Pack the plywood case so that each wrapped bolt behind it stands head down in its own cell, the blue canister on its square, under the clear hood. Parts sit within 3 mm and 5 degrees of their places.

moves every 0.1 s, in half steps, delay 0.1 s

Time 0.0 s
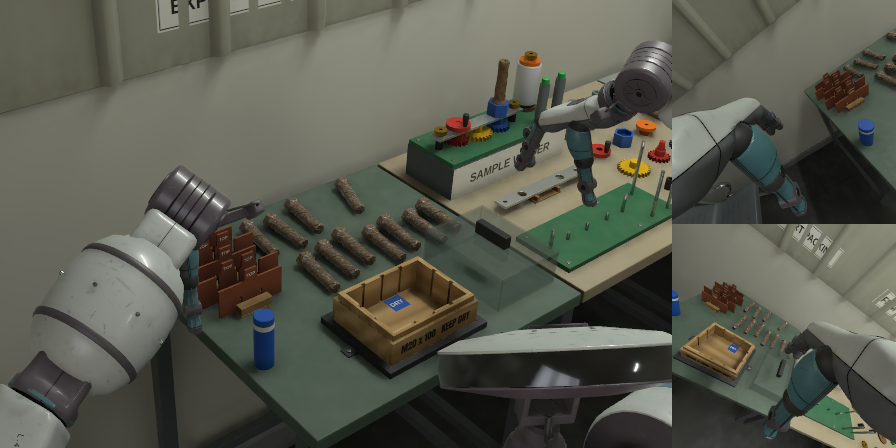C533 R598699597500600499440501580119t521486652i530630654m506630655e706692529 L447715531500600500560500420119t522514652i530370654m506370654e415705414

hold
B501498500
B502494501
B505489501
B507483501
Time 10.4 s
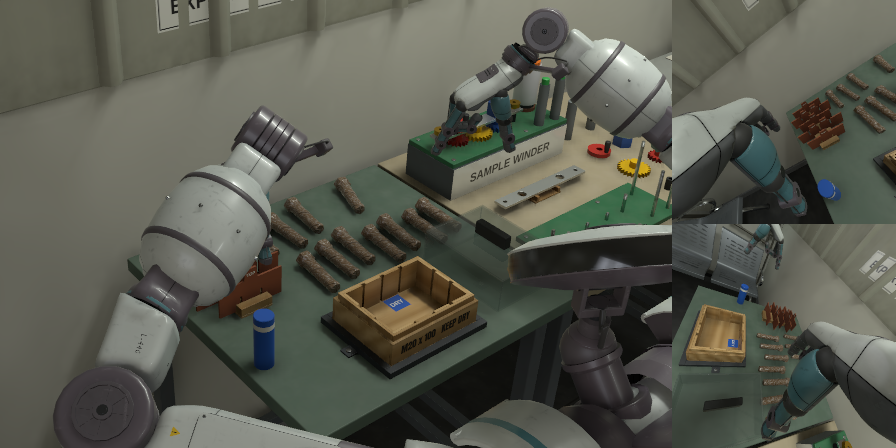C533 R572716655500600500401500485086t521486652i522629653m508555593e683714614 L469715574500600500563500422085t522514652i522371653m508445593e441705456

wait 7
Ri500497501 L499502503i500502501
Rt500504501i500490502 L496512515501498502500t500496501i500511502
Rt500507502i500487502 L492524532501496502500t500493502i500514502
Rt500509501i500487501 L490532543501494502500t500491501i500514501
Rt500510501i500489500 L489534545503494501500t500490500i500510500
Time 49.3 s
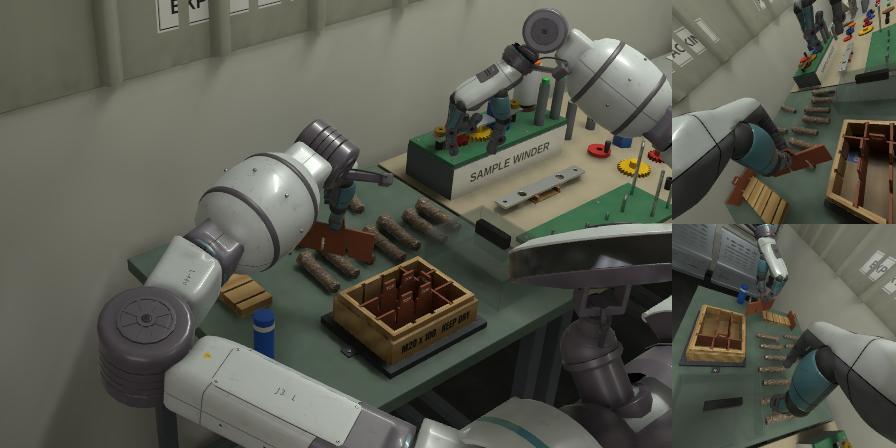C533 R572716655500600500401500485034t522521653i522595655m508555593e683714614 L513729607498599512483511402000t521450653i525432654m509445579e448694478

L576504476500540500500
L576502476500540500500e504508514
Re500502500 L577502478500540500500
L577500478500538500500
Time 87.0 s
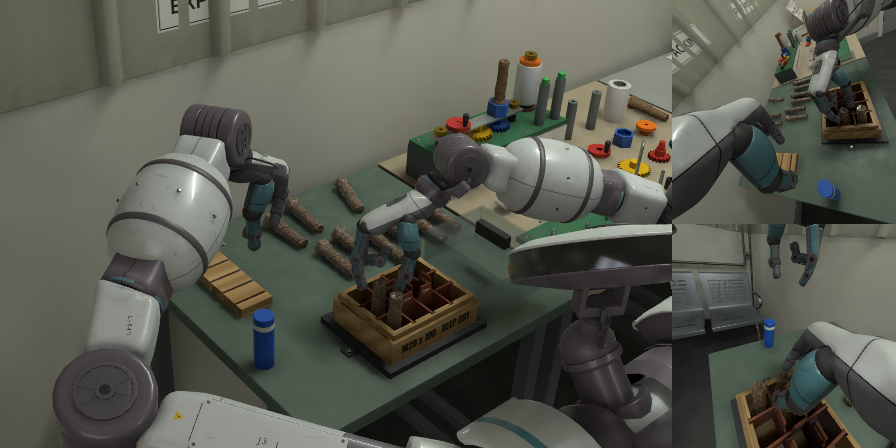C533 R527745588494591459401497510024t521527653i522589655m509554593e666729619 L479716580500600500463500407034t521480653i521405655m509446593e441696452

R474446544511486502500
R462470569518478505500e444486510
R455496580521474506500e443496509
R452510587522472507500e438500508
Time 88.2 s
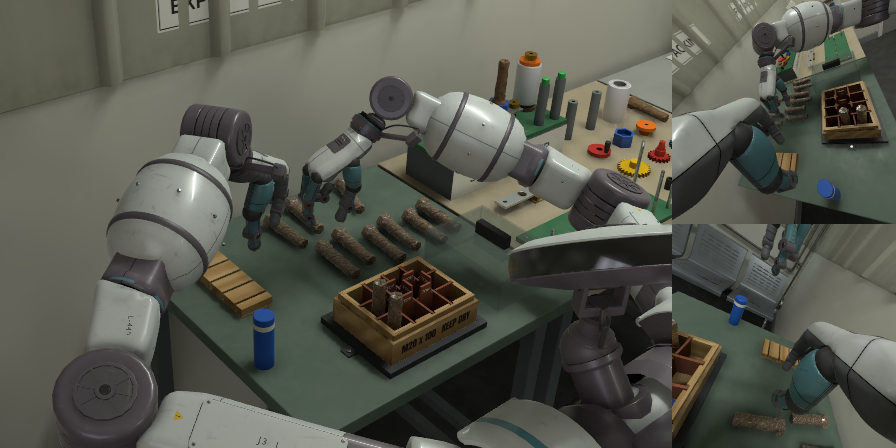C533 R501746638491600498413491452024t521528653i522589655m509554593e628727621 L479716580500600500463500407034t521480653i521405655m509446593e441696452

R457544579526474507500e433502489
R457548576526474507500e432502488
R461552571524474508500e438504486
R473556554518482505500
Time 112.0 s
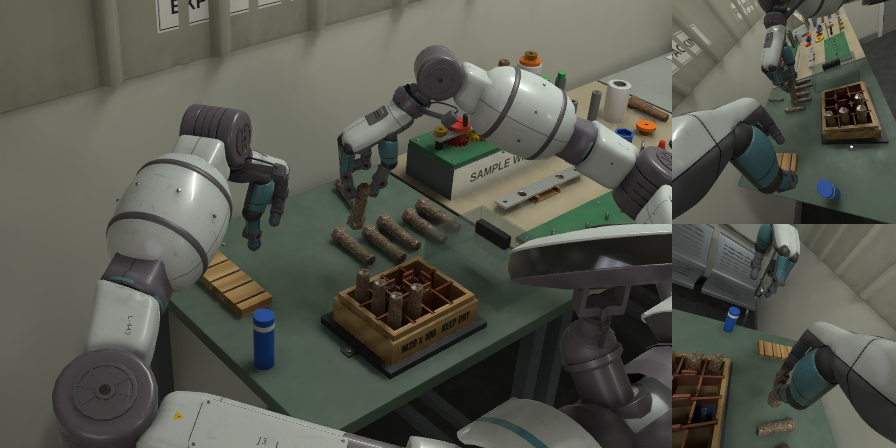C533 R521725622495600500401495485008t521537653i524575655m509556578e654716621 L479716580500600500463500407034t521480653i521405655m509446593e441696452

R546502403486522497500e555494492
R546502403486522497500e548498492
R542500405486520497500e541494492
R536502421488516496500e534494494
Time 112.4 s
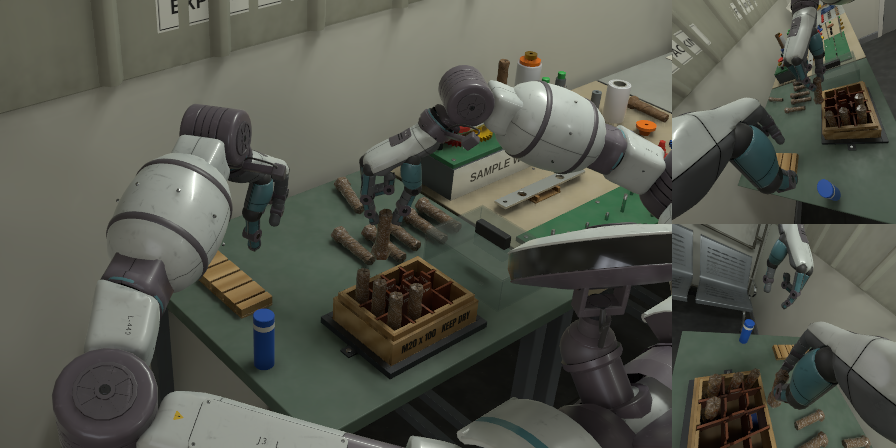C533 R531726601496600491400496502008t522537653i524575655m509556578e665715619 L479716580500600500463500407034t521480653i521405655m509446593e441696452

R528500441491512497500e526492495
R515500468494508499500
hold
hold
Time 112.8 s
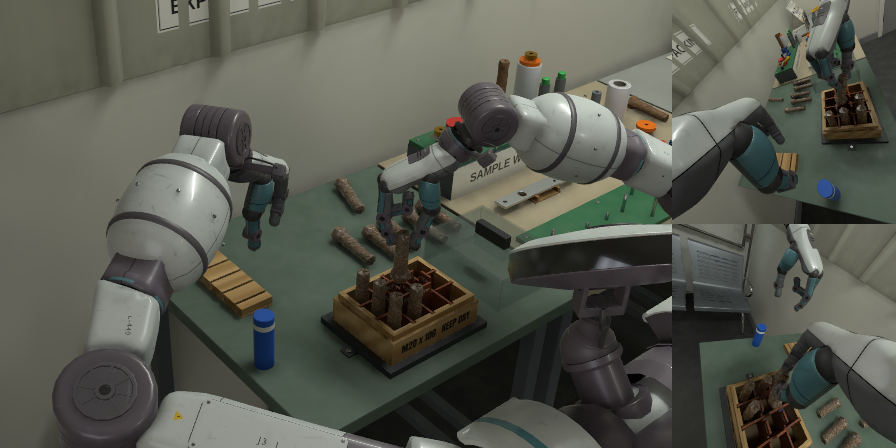C533 R536726590496599487401498510008t522537653i524575655m509556578e668714619 L479716580500600500463500407034t521480653i521405655m509446593e441696452

hold
R498500501497498499500
R499504498494498499500
R499516498494500499500
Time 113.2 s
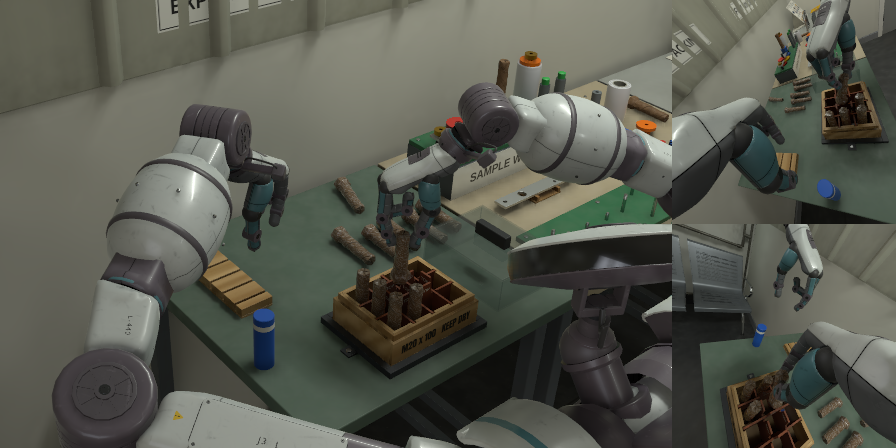C533 R535726591497599485400498509008t522537653i524575655m509556578e668714619 L479716580500600500463500407034t521480653i521405655m509446593e441696452

R500524500
R501520497
R500512493
R499512496
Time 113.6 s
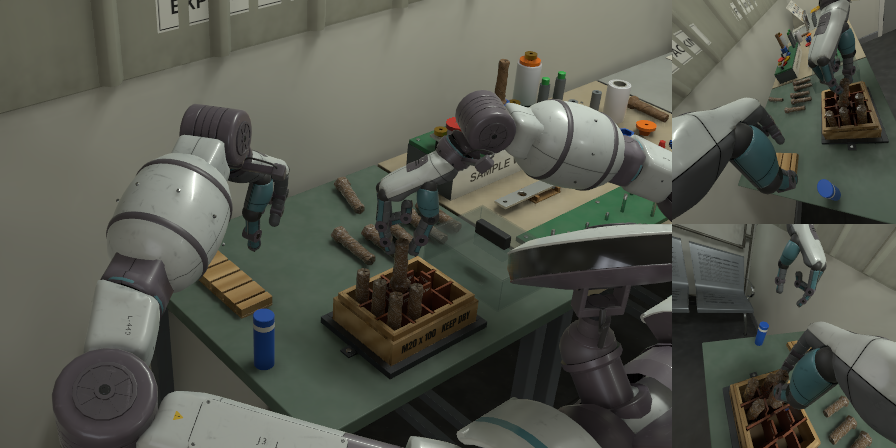C533 R535730590497599483400499509008t522537653i524575655m509556578e669716619 L479716580500600500463500407034t521480653i521405655m509446593e441696452

R501520502498500501500
R502534513489500502500
R502544521481500503500
R501550523475500502500
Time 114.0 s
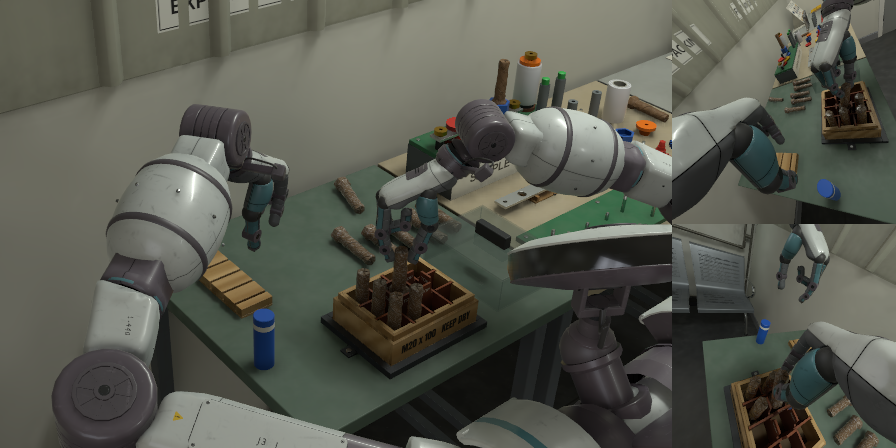C533 R535736591496598479400498509008t522537653i524575655m509556578e671721618 L479716580500600500463500407034t521480653i521405655m509446593e441696452

R502550521475500502500e522530493
R502550521475500502500
R502548518478500503500
R501534512487500502500
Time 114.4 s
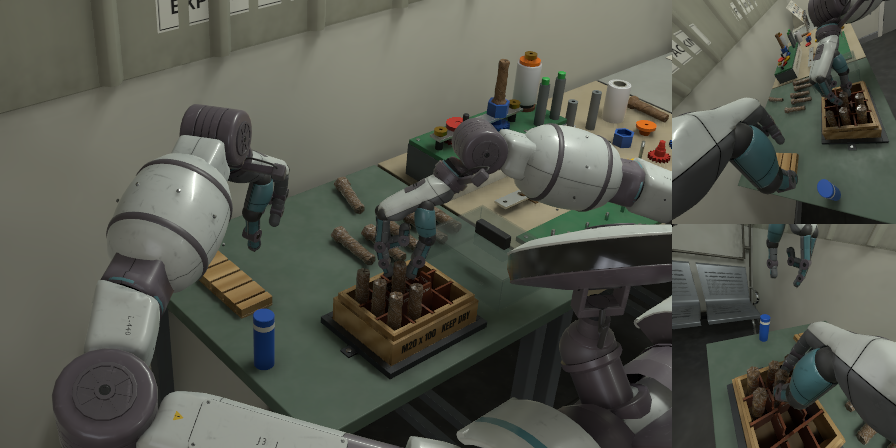C533 R536747595495592461400498510008t522537653i524575655m509556578e675728616 L479716580500600500463500407034t521480653i521405655m509446593e441696452

R501516504
R500502500500500500500
hold
hold
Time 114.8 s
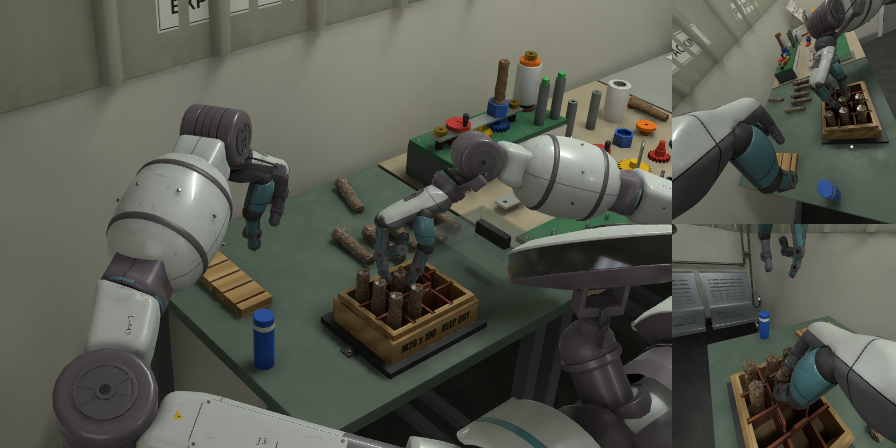C533 R536750595494590458400498510008t522537653i524575655m509556578e676729616 L479716580500600500463500407034t521480653i521405655m509446593e441696452

hold
R500502500t503514496i502486496
R500502500t501505499i501495499
Rt500499500i500500499
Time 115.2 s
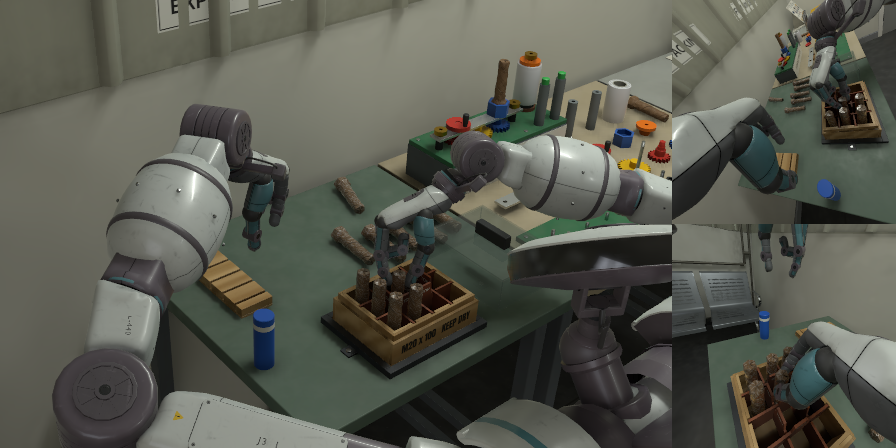C533 R536751595494590458400498510008t522537653i524576655m509556578e676730616 L479716580500600500463500407034t521480653i521405655m509446593e441696452

R501492502i500500499
R500466500i500501500
R498438504t500500499
R494432521508492502500t500497500i499503500e479472509
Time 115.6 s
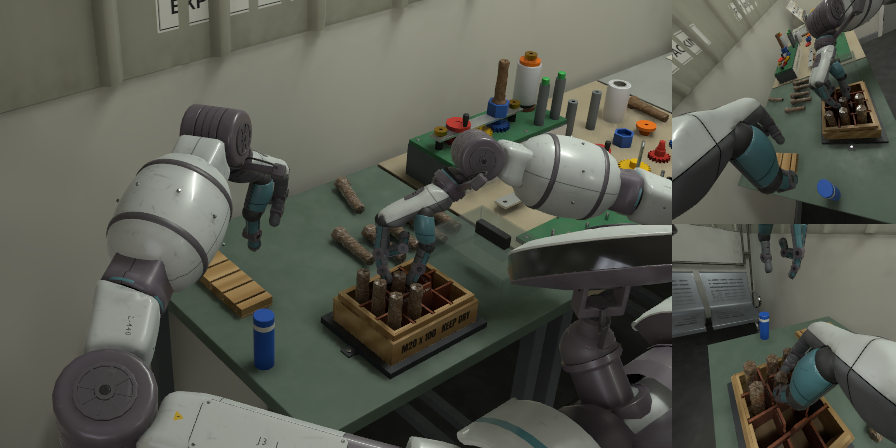C533 R536746595494590458400498510011t521535653i524577655m509556578e674728617 L479716580500600500463500407034t521480653i521405655m509446593e441696452

R490446540517482503500t500494500i499507500m500499503e471476510
R484472556523476506500t500491500i498510499m500500505e463488510
R483494564524472508500t500494500i499508500m500498509e465498509
R482506567526472507500t500498500m500499509
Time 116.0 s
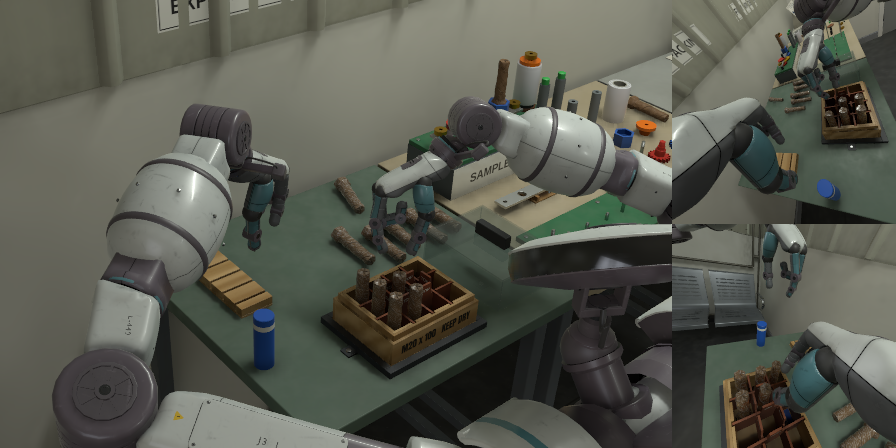C533 R533737605496595469400494496022t521528653i523586655m509555583e668725619 L479716580500600500463500407034t521480653i521405655m509446593e441696452

R483506569527472508500m500500507
R484506566529472507500m500501504
R485508565529472507500m500500503
R484506566527474508500m500500502
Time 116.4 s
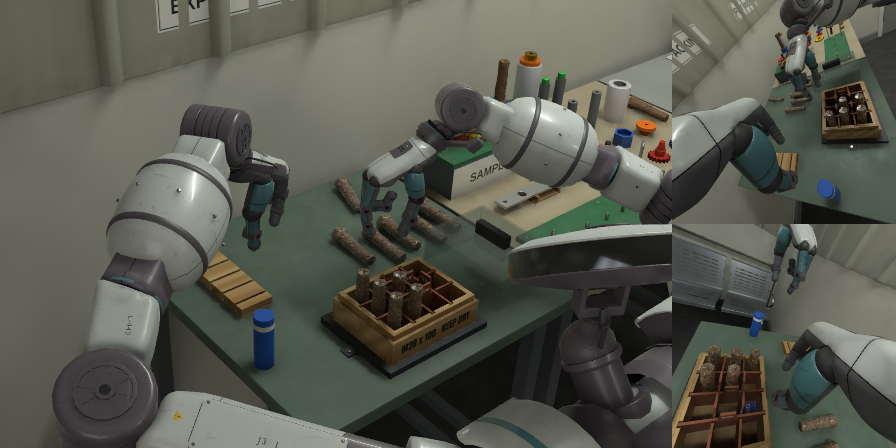C533 R530739620495599487404492474024t521528653i523588655m509554591e660726620 L479716580500600500463500407034t521480653i521405655m509446593e441696452

R485508568526474507500e472496504
R484508566528472506500
R485510565529472507500
R485524565527472508500
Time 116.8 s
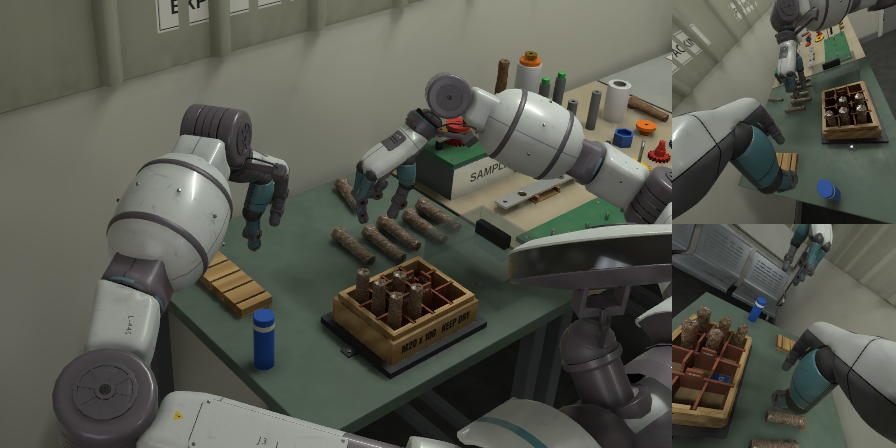C533 R527740635490599504412493454024t521528653i523588655m509554593e654726621 L479716580500600500463500407034t521480653i521405655m509446593e441696452

R488544561526476507500
R492576542519484504500e496526498
R496596519511492502500e509534496
R499590506e511536495
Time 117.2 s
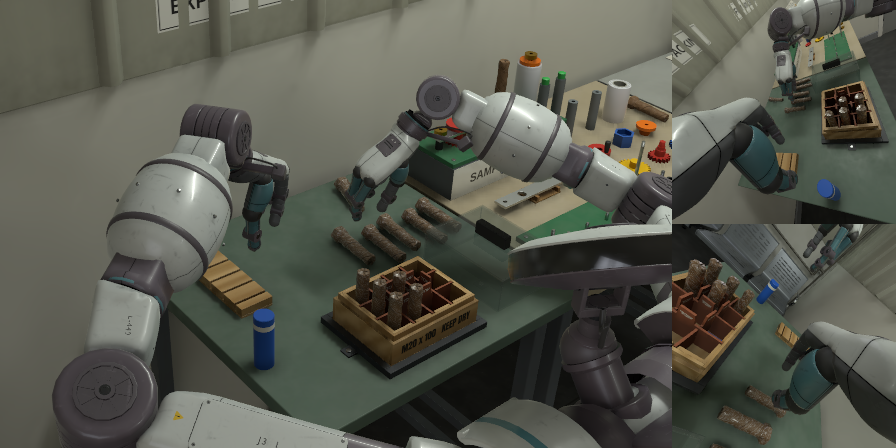C533 R524752646485597517420498440024t521528653i523588655m509554593e652731620 L479716580500600500463500407034t521480653i521405655m509446593e441696452

R500566500e511528495
R502534499
hold
hold
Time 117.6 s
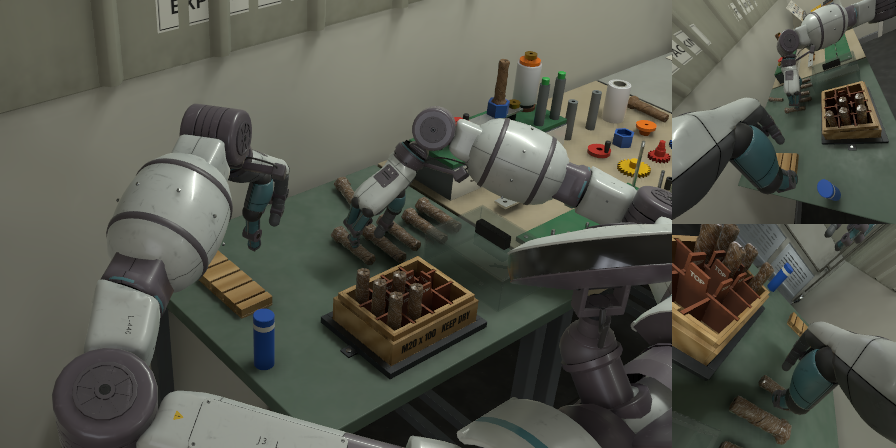C533 R524764646484597518420498440024t521528653i523588655m509554593e654735620 L479716580500600500463500407034t521480653i521405655m509446593e441696452

hold
R498524501t500502500i500497500
R498548501t500505500i500494500
R499558503500498500500i500494500
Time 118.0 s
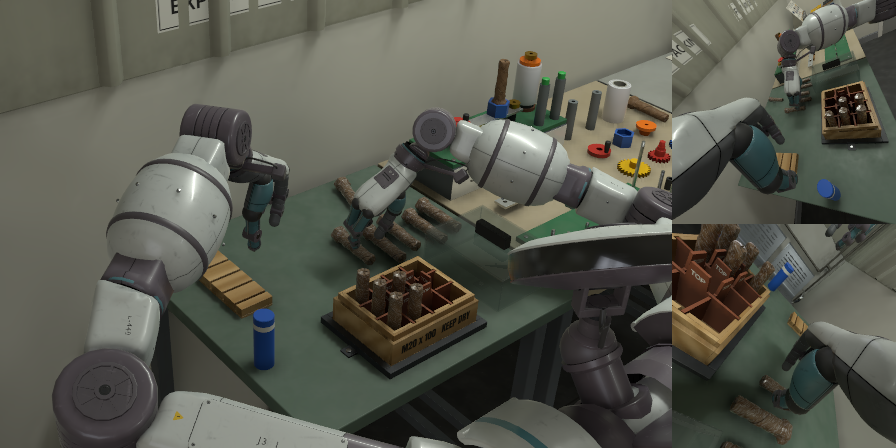C533 R524767646484597518420498440022t521529653i523587655m509554593e654737619 L479716580500600500463500407034t521480653i521405655m509446593e441696452

R499548503t500504500i501493500
R498528501t500504500i501493500
Rt500504500i501493500
Rt500504500i501493499
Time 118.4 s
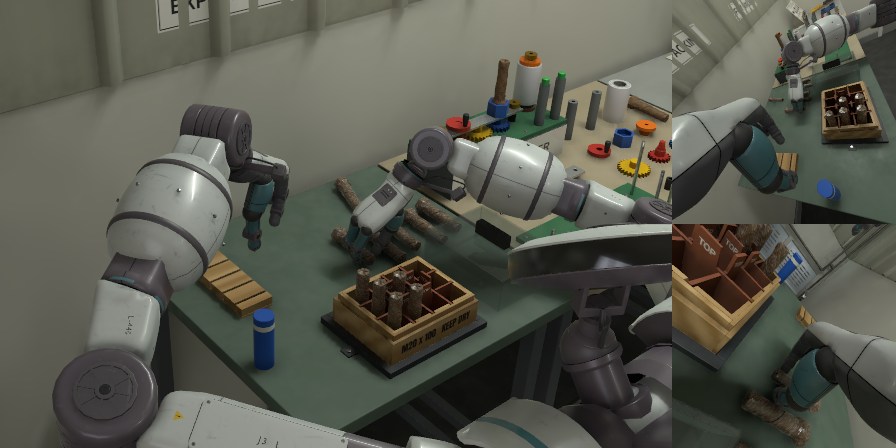C533 R524774647484597518421498439013t521534653i523580656m509554593e654740619 L479715580500600500463500407034t521480653i521405655m509446593e441696452

Rt500504500i501492499
R501508502499500498500t500499500i501492499
Rt501504499i501494498
Rt501511497i502487496m500500497
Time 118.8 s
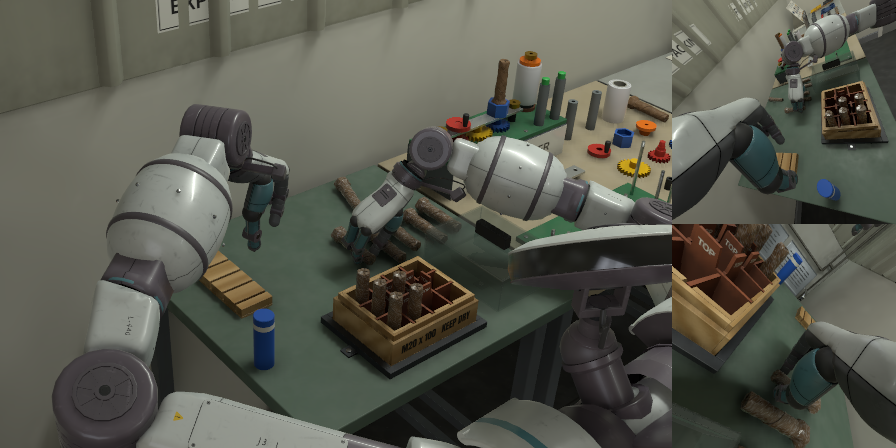C533 R524774646484597518421498439010t521535653i523576656m509554593e654740619 L479716580500600500463500407034t521480653i521405655m509446593e441696452

Rt502519495i503482494m500499496
Rt502520494i503481493m500500496
Rm500500496
Rm500500496
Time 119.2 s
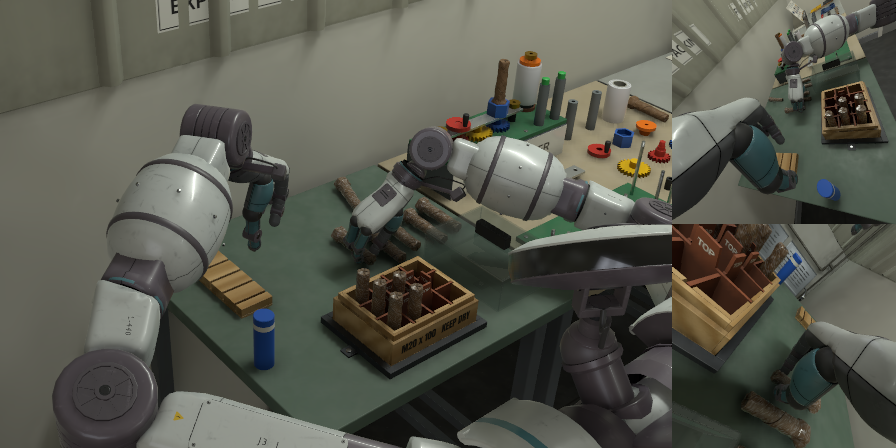C533 R524774646484597518421498439007t521537653i524575655m509554588e654740619 L479716580500600500463500407034t521480653i521405655m509446593e441696452

Rt502518495m500500496
R501502502
R501478502m500500496e499484503
R501448502e494472506
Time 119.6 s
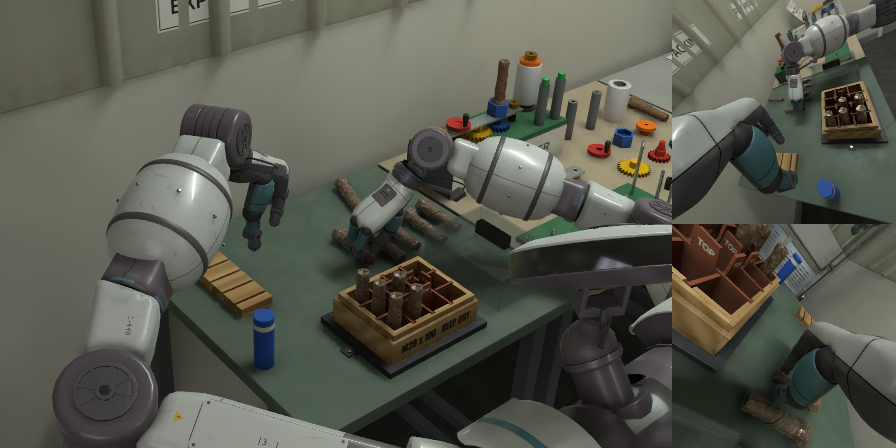C533 R524774646484597517421498439007t521537653i524575655m509554584e654739619 L479716580500600500463500407034t521480653i521405655m509446593e441696452

R500422500m500500496e493464507
R501414497e490464507
R501410497t502519495i503481494m500501498e492462506
R500408500500502500500
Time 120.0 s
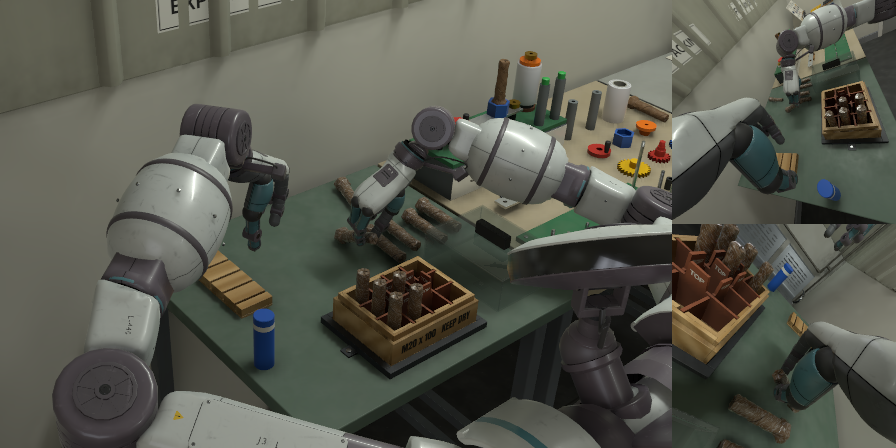C533 R524759647484597518421498439008t521537653i524575655m509554580e652732620 L479716580500600500463500407034t521480653i521405655m509446593e441696452

R499406503494510499500
R499402503491518497500
R499398498488526496500e486450504
R499400491485530496500e492448503
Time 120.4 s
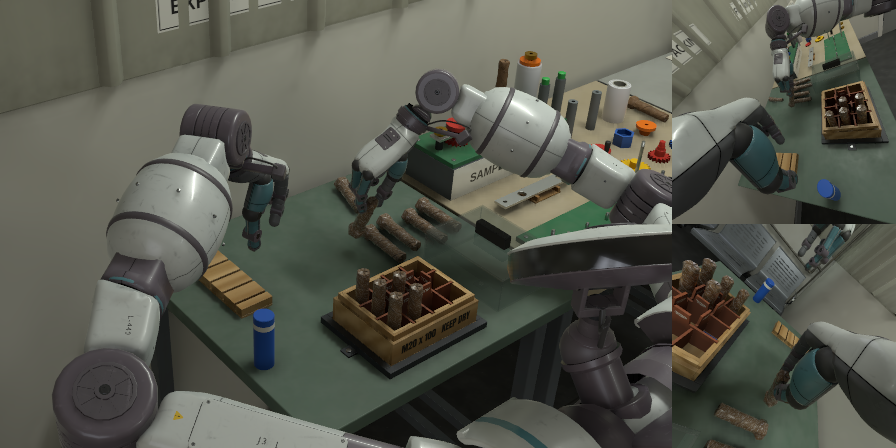C533 R524739647487598514415497447008t521537653i524575655m509555579e649723621 L479716580500600500463500407034t521480653i521405655m509446593e441696452

R502422467483532497500e506460501
R505450442483532497500e519478499
R508476418485532496500e534492497
R511492404485532496500e543494496
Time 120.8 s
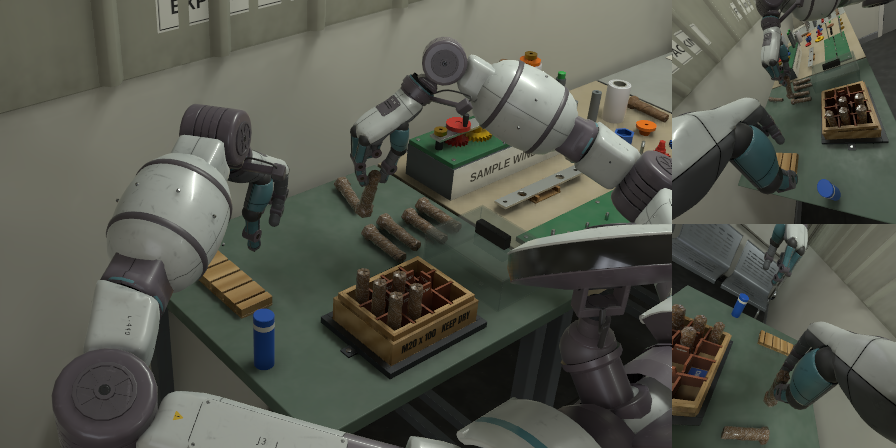C533 R524725638493600505405495468008t521537653i524575655m509555579e652717621 L479716580500600500463500407034t521480653i521405655m509446593e441696452

R510500395483532497500e540494495
R511502394482532495500e536496496
R510500395482530495500e527496497
R511500401483530497500e519492497
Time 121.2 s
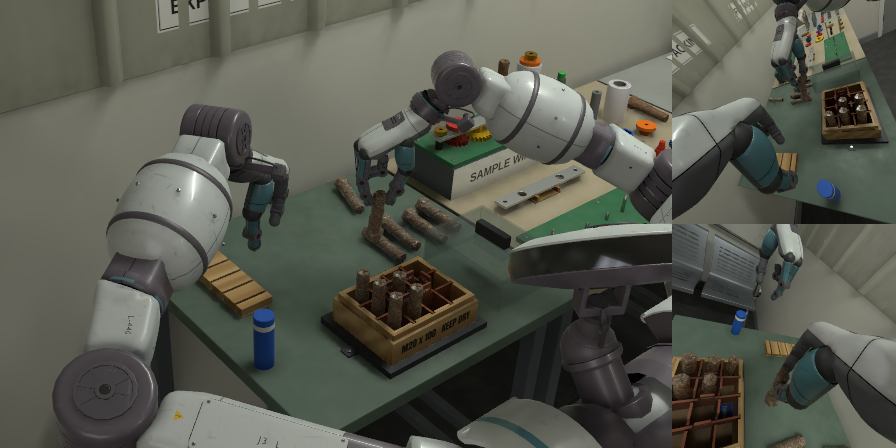C533 R527726616496600495400496492008t521537653i524575655m509555579e659716620 L479716580500600500463500407034t521480653i521405655m509446593e441696452

R508498418486526497500e518494498
R508500440489518498500e511490498
R505500468492510498500
hold
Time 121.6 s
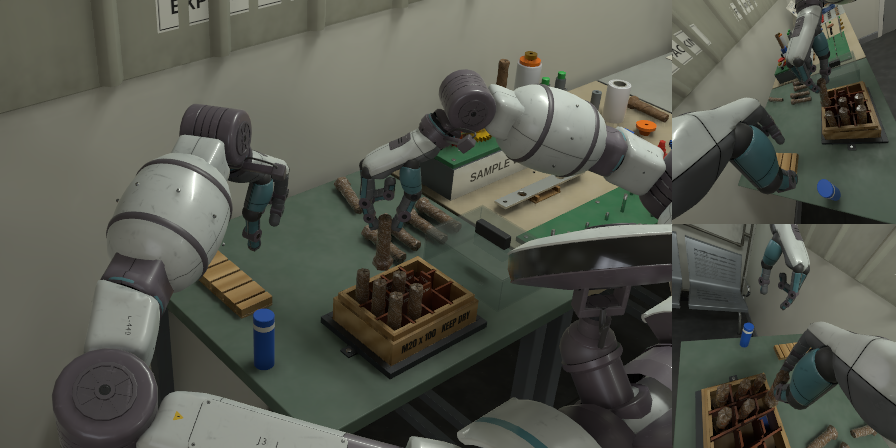C533 R529726600497599487400498509008t521537653i524575655m509555579e662714620 L479716580500600500463500407034t521480653i521405655m509446593e441696452

hold
hold
R498502504
R497506509
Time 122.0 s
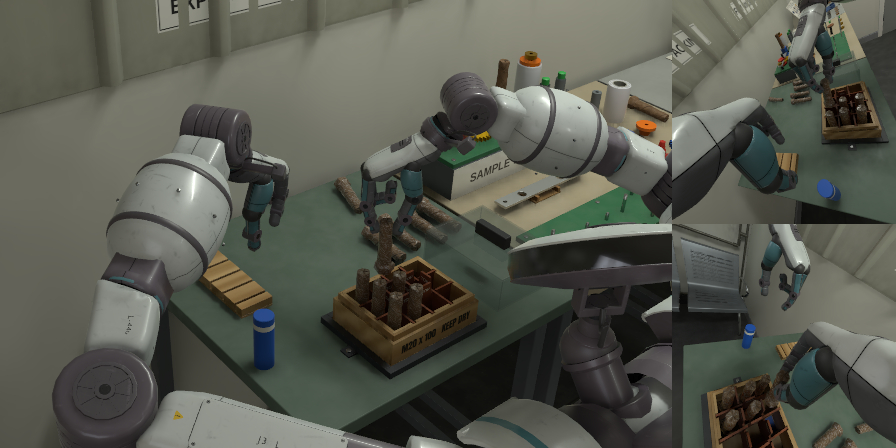C533 R529726600497599486400498510008t521537653i524575655m509555579e662715620 L479716580500600500463500407034t521480653i521405655m509446593e441696452

R498520508
R499534503
R500542500
R500538500
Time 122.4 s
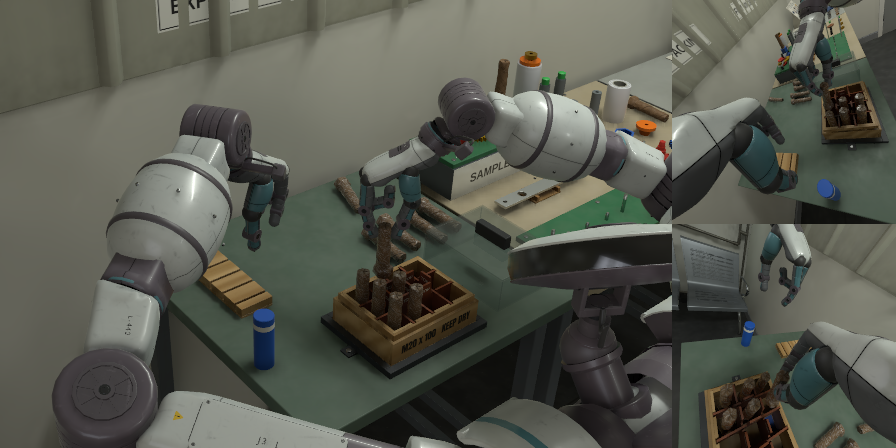C533 R528731601497599486400498510008t521537653i524575655m509555579e663718620 L479716580500600500463500407034t521480653i521405655m509446593e441696452

R499524496t503519494m500501500
R499512491
R499510496
R501520502
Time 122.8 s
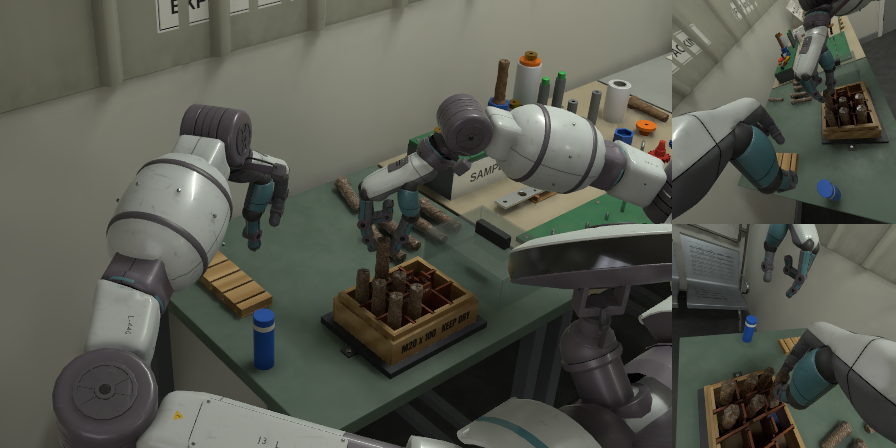C533 R528736600497599486400498509008t521537653i524575655m509556579e663720620 L479716580500600500463500407034t521480653i521405655m509446593e441696452

R501526509493500500500
R502530513487500502500
R501530516484500501500e512518497
R500532514484500501500e512518497
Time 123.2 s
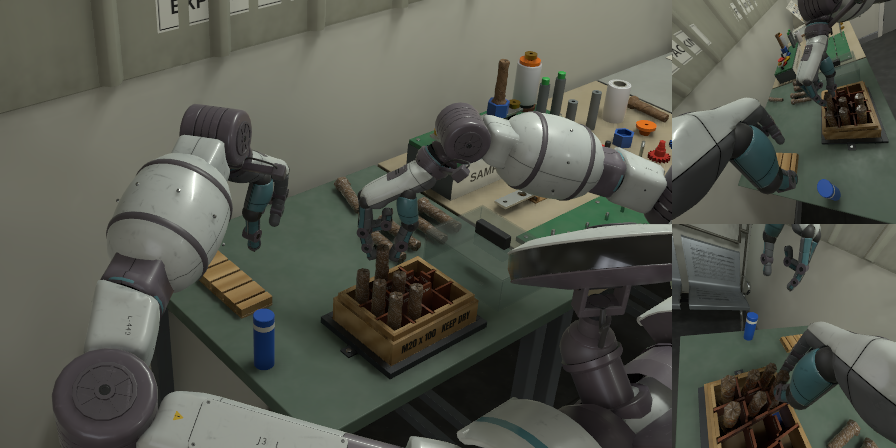C533 R528742602496598480400498510008t521537653i524575655m509556579e665724619 L479716580500600500463500407034t521480653i521405655m509446593e441696452

R500530514484500501500e512520497
R501530512485500503500e509522496
R501522509489500502500
R501512502
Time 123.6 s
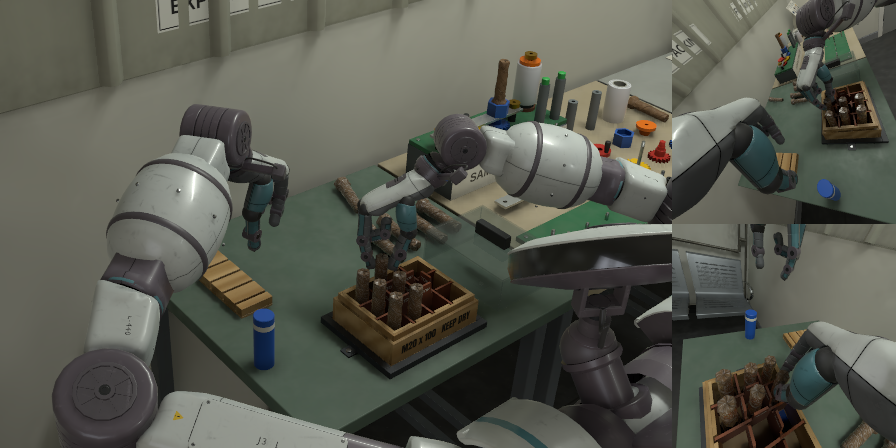C533 R528749604495595469400498510008t521537653i524575655m509556579e667728618 L479716580500600500463500407034t521480653i521405655m509446593e441696452

hold
R499498498
R500498500
hold
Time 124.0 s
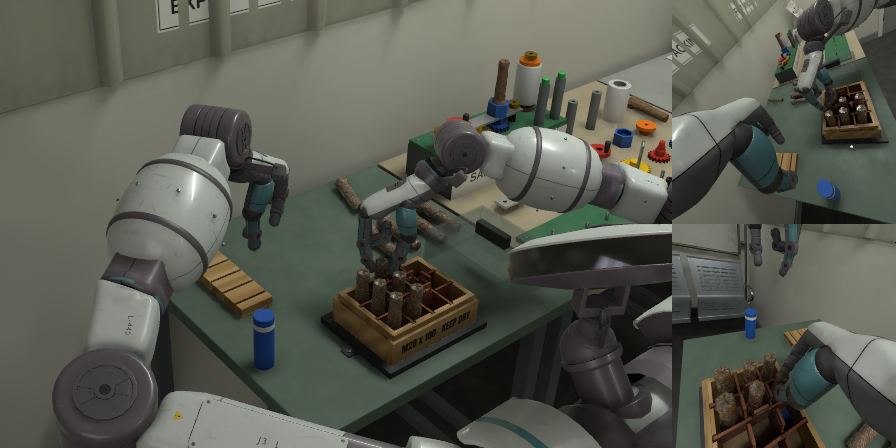C533 R528750604495595468400498510008t521537653i524575655m509556579e667728618 L479716580500600500463500407034t521480653i521405655m509446593e441696452

R500500500t503515496i502486496
R500500500t501505499i501495499
R502500499t500499500i500500499
Ri500500499
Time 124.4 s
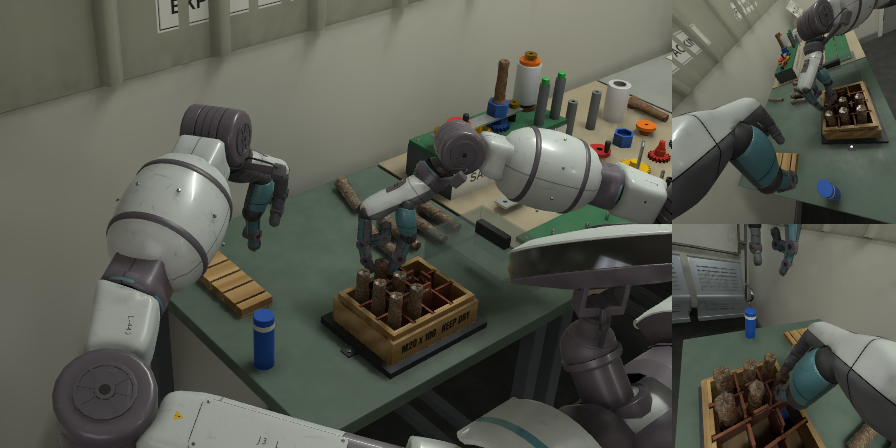C533 R528750604495595468400498510010t521536653i524576655m509556579e668728618 L479716580500600500463500407034t521480653i521405655m509446593e441696452

R500494500t500499500i500501500
R500466500
R501438504502498499500t500498500i499503500
R504432521507490500500t500494500i499507500m500499503
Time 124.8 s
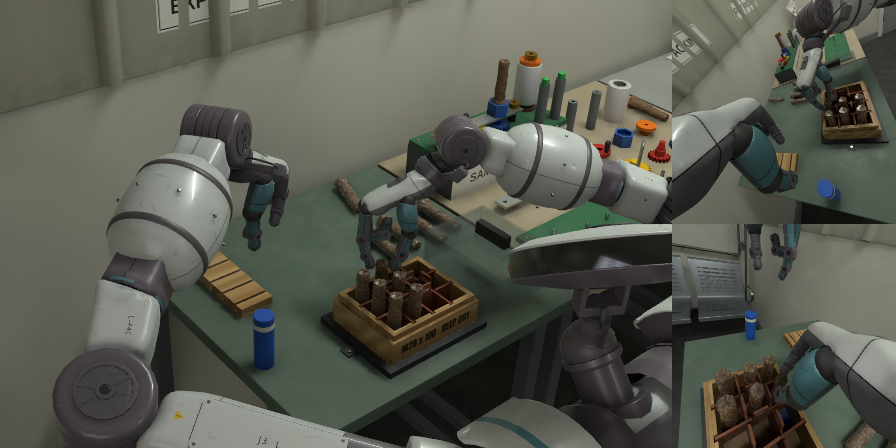C533 R528744604495595469400498509013t521534653i523578655m509556579e666726619 L479716580500600500463500407034t521480653i521405655m509446593e441696452

R509450542511480502500t501491500i499510500m500499504e486478504
R515474562515472504500i499508500m500499509
R516496571518466505500t500498500m500500506
R517508573518466505500
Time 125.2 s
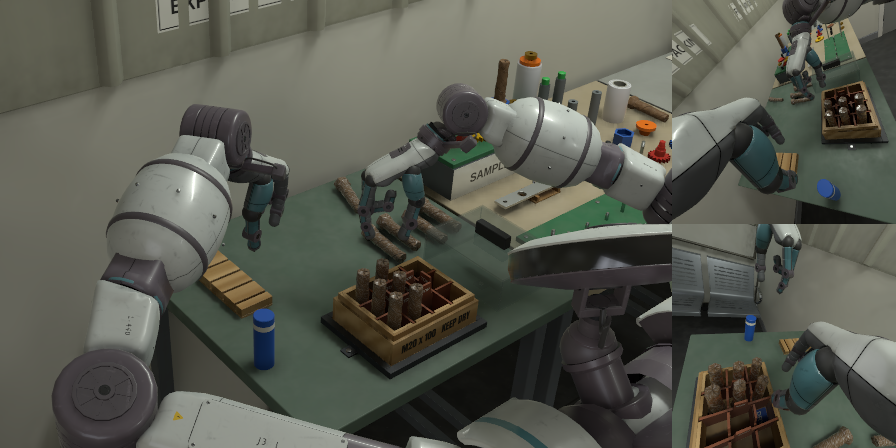C533 R531737616497597478401495490025t522526653i522588655m509555587e664724619 L479716580500600500463500407034t521480653i521405655m509446593e441696452

R517510573518466505500m500500503
R519510572519466504500
R518508570519466504500m500500503e479498504
R519508572519466504500m500500503e479494504
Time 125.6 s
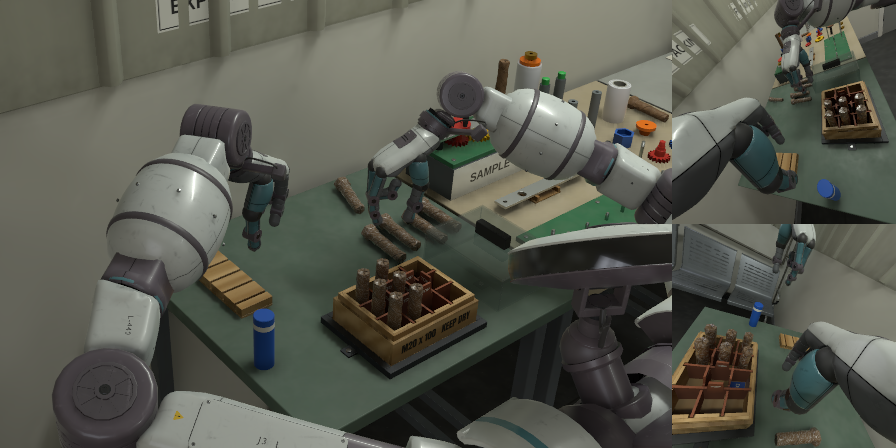C533 R535739632497599490406494465025t521527653i522588655m509554590e660726620 L479716580500600500463500407034t521480653i521405655m509446593e441696452

R519512572519466504500e481496503
R518528570518466502500m500500502
R516548564517470503500
R510576544511480502500
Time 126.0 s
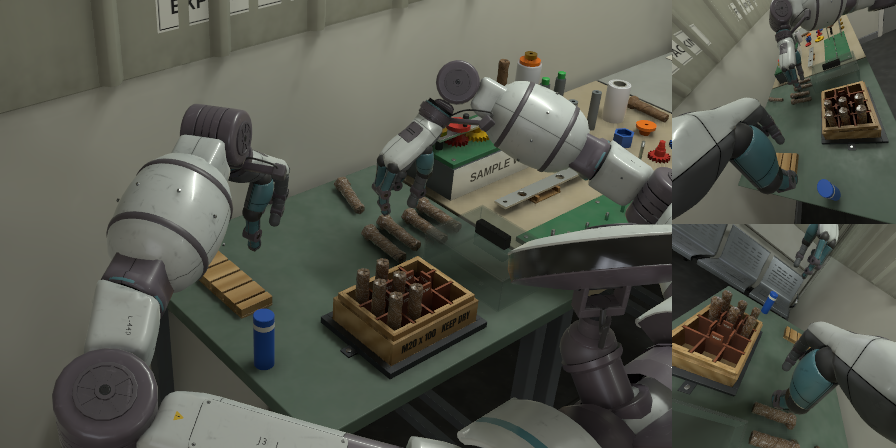C533 R539745646495600501418497443024t521527653i522588655m509554593e656727620 L479716580500600500463500407034t521480653i521405655m509446593e441696452

R505594523507490500500
R502588506e511530495
R502566499e514520496
R502534499
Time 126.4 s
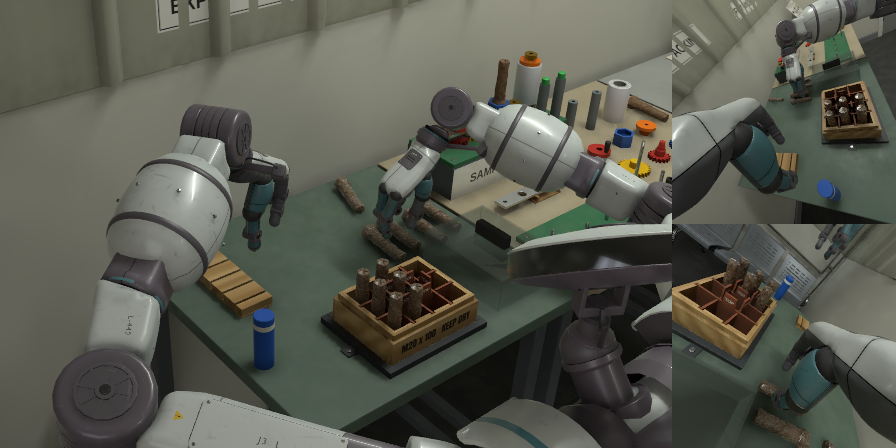C533 R539762650495600504420498439024t521527653i522588655m509554593e658733620 L479716580500600500463500407034t521480653i521405655m509446593e441696452

hold
hold
hold
R498524501t500503500i500496500
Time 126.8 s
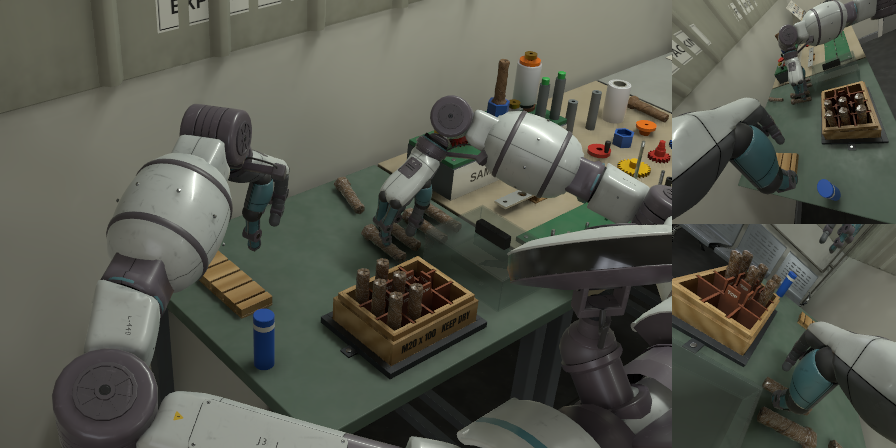C533 R540764649495600504420498439024t521527653i522588655m509554593e658734619 L479716580500600500463500407034t521480653i521405655m509446593e441696452

R498548501t500506500i501493500
R498558501i501493500
R499548503t500505500i501493500
R498526501t500505500i501493500
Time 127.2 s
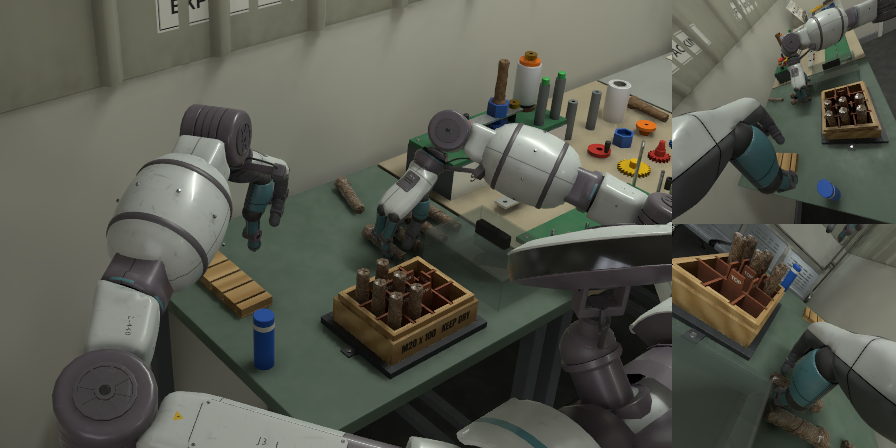C533 R539774650495600504420498439014t521533653i523581655m509554593e659738619 L479716580500600500463500407034t521480653i521405655m509446593e441696452

R500510500i501493500
Rt500505500i500499500
R500506500t500503499i500500499
Rt500508498i501491497m500500499
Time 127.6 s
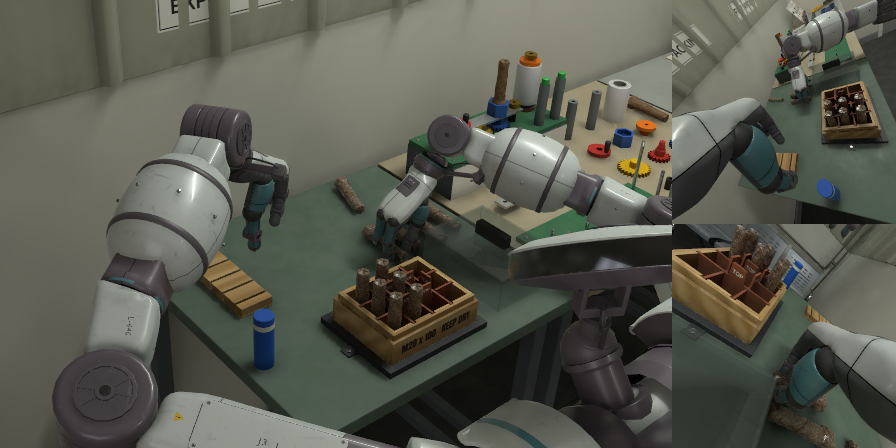C533 R539774650495600505420498440011t521535654i523578655m509554593e659739619 L479716580500600500463500407034t521480653i521405655m509446593e441696452

R498506501498500501500t501514496i502483495m500499496
Rt502519495i503479494
Ri503481494m500500496
Ri503482494m500500496
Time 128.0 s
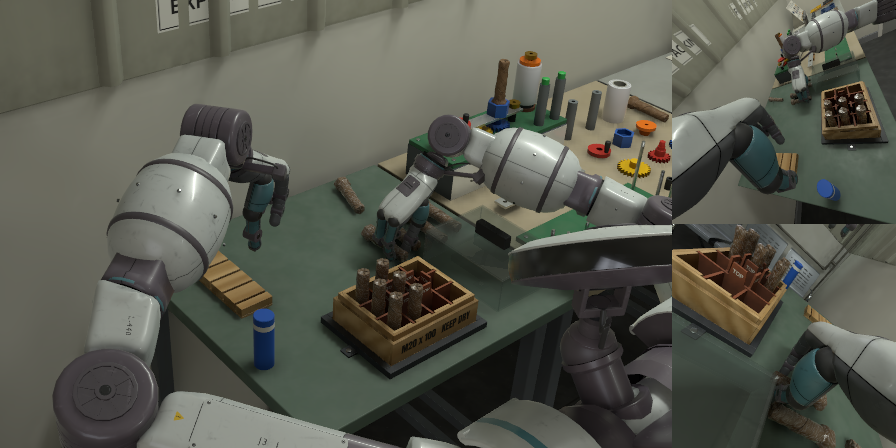C533 R539774650495600504420498440008t521536653i524574655m509554589e659739619 L479716580500600500463500407034t521480653i521405655m509446593e441696452

Ri503483494m500500496
Rm500500496
hold
R499500498m500500496
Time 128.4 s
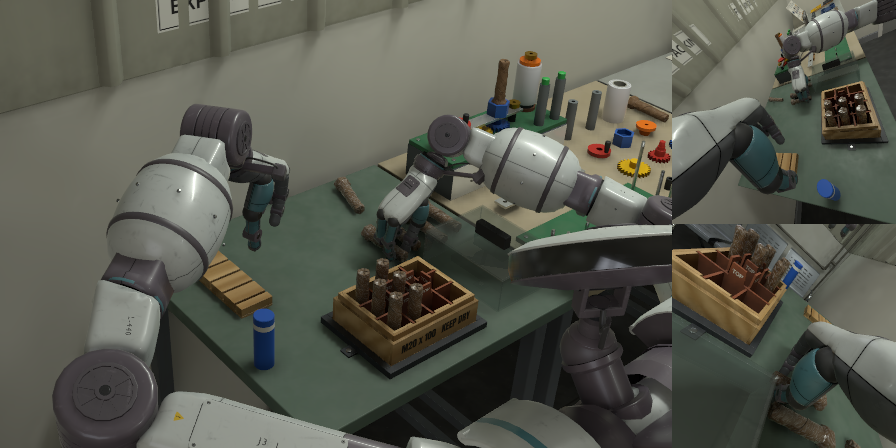C533 R539774650495600504420498440008t521536653i524574655m509554584e659739619 L479716580500600500463500407034t521480653i521405655m509446593e441696452

R499476498e501484502
R500448500t503520494m500501497e496474505
R500420500e494466506
R500412500e490466507
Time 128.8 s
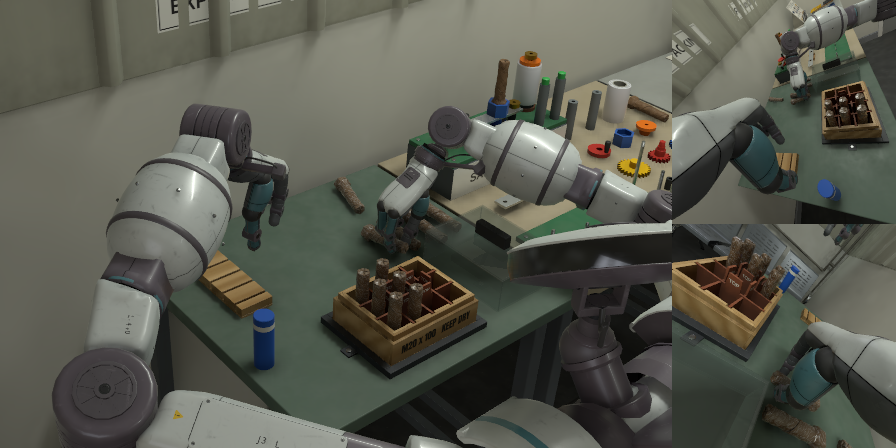C533 R539765650494600504420498440008t521536653i524574655m509555580e658734619 L479716580500600500463500407034t521480653i521405655m509446593e441696452

R500410500m500501498e492462506
R500410500500502500500
R498406501497510499500
R498400501493516497500
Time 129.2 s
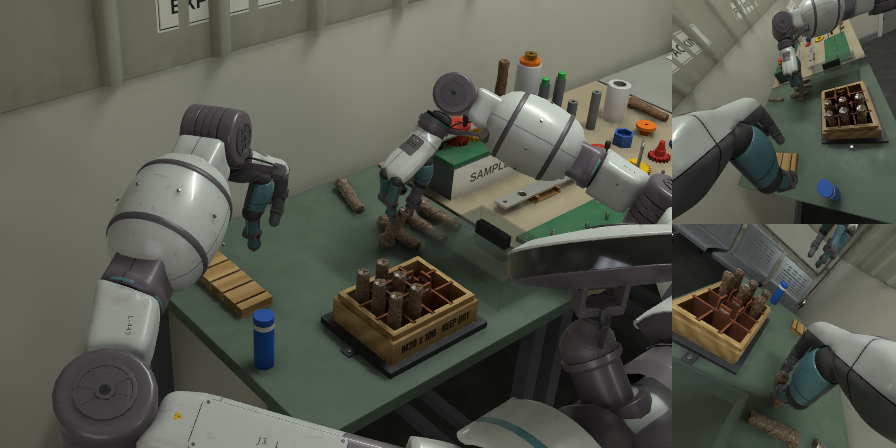C533 R539746650495600503419497442009t522536653i524574655m509556578e656727621 L479716580500600500463500407034t521480653i521405655m509446593e441696452

R499398496489522498500
R503400486488526496500e501454502
R510424457485530496500
R516454427485530496500
